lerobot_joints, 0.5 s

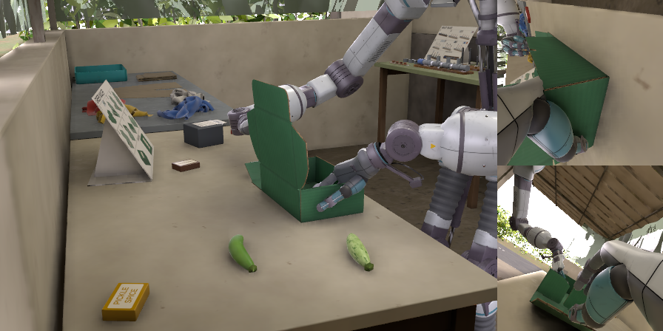R joints 12 44 -8 80 137 -80 -103, 514 -336 856, 17 78 -61, 11 59 80, 28, tips 21 30 155, 30 79 155, 6 79 155. L joints 32 40 -50 107 44 -34 -81, 632 59 812, 82 -8 -57, 22 96 19, 5, tips 16 -37 153, 28 -63 153, 6 -61 151. Torso joints 547. Base. Camera 1410 1058 1285, -48 -83 -28, -86 51 -3
{"right_j1.pos": 12.4, "right_j2.pos": 44.3, "right_j3.pos": -7.7, "right_j4.pos": 79.8, "right_j5.pos": 136.9, "right_j6.pos": -80.3, "right_j7.pos": -102.6, "right_grip.pos": 24, "right_thumb_x.pos": 20.6, "right_thumb_y.pos": 30.3, "right_thumb_z.pos": 154.6, "right_index_x.pos": 29.7, "right_index_y.pos": 78.7, "right_index_z.pos": 154.8, "right_middle_x.pos": 5.8, "right_middle_y.pos": 79.2, "right_middle_z.pos": 154.6, "left_j1.pos": 32.3, "left_j2.pos": 39.7, "left_j3.pos": -49.6, "left_j4.pos": 107.0, "left_j5.pos": 44.2, "left_j6.pos": -34.3, "left_j7.pos": -80.8, "left_grip.pos": 4, "left_thumb_x.pos": 16.5, "left_thumb_y.pos": -37.1, "left_thumb_z.pos": 153.0, "left_index_x.pos": 28.2, "left_index_y.pos": -63.3, "left_index_z.pos": 153.1, "left_middle_x.pos": 5.9, "left_middle_y.pos": -61.3, "left_middle_z.pos": 150.8, "t1.pos": 547.2, "forward.pos": 0.0, "left.pos": 0.0, "turn_left.pos": 0.0}

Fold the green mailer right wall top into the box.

{"right_j1.pos": 13.1, "right_j2.pos": 45.8, "right_j3.pos": -10.8, "right_j4.pos": 89.5, "right_j5.pos": 131.8, "right_j6.pos": -70.8, "right_j7.pos": -95.6, "right_grip.pos": 10, "right_thumb_x.pos": 23.1, "right_thumb_y.pos": 46.3, "right_thumb_z.pos": 151.0, "right_index_x.pos": 29.7, "right_index_y.pos": 78.9, "right_index_z.pos": 154.8, "right_middle_x.pos": 5.8, "right_middle_y.pos": 78.7, "right_middle_z.pos": 155.1, "left_j1.pos": 31.3, "left_j2.pos": 39.2, "left_j3.pos": -49.9, "left_j4.pos": 105.9, "left_j5.pos": 42.6, "left_j6.pos": -30.5, "left_j7.pos": -82.7, "left_grip.pos": 0, "left_thumb_x.pos": 23.8, "left_thumb_y.pos": -64.3, "left_thumb_z.pos": 144.6, "left_index_x.pos": 29.3, "left_index_y.pos": -49.7, "left_index_z.pos": 147.0, "left_middle_x.pos": 6.2, "left_middle_y.pos": -60.2, "left_middle_z.pos": 150.0, "t1.pos": 545.3, "forward.pos": 0.0, "left.pos": 0.2, "turn_left.pos": 0.0}
